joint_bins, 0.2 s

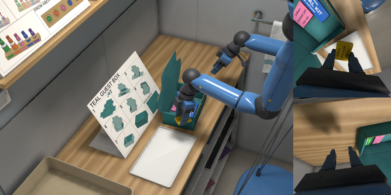R joints -7 -14 113 -1 -68 2, 455 -169 130, 50 5 -87, -10 100 0, 40. L joints -7 2 97 -10 -92 54, 479 207 111, 14 15 -98, -74 67 0, 41. Torso joints 830. Base. Camera 3 1328 1309, 37 -65 -66, -89 -45 -6

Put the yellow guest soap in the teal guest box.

128 128 128 128 128 128 109 114 135 122 133 134 85 84 128 128 128 128
